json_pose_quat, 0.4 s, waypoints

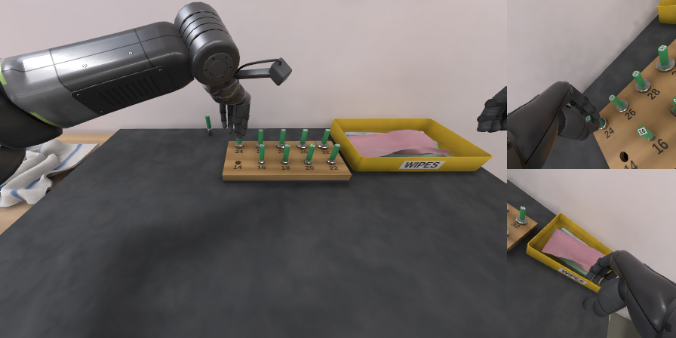R 522 -418 158, 0 0 -100, 100 -5 0, 31, tips 15 24 124, 21 70 125, 4 70 125, -13 71 122, -28 72 109. L 660 33 77, 4 3 -100, -98 19 -3, 2, tips 14 -37 124, 21 -50 125, 4 -57 126, -13 -47 121, -27 -49 109. Base. Head 0 22. Camera 274 -2 305, 73 0 -68, 0 -100 0
{"right": {"position": [0.522, -0.418, 0.158], "rotation": [0.000, 0.724, 0.690, 0.001], "gripper": 0.031, "thumb": [0.015, 0.024, 0.124], "index": [0.021, 0.070, 0.125], "middle": [0.004, 0.070, 0.125], "ring": [-0.013, 0.071, 0.122], "little": [-0.028, 0.072, 0.109]}, "left": {"position": [0.660, 0.033, 0.077], "rotation": [0.024, -0.637, 0.771, 0.001], "gripper": 0.002, "thumb": [0.014, -0.037, 0.124], "index": [0.021, -0.050, 0.125], "middle": [0.004, -0.057, 0.126], "ring": [-0.013, -0.047, 0.121], "little": [-0.027, -0.049, 0.109]}, "base": [0.000, 0.000, 0.000], "head": [0.001, 0.380]}

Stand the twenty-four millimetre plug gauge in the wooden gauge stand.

{"right": {"position": [0.521, -0.418, 0.158], "thumb": [0.015, 0.023, 0.124]}, "left": {"position": [0.660, 0.033, 0.074], "rotation": [0.024, -0.638, 0.770, -0.001], "gripper": 0.000, "thumb": [0.013, -0.047, 0.121], "index": [0.021, -0.047, 0.124], "middle": [0.004, -0.048, 0.122]}, "base": [0.000, -0.001, 0.000], "head": [0.000, 0.382]}
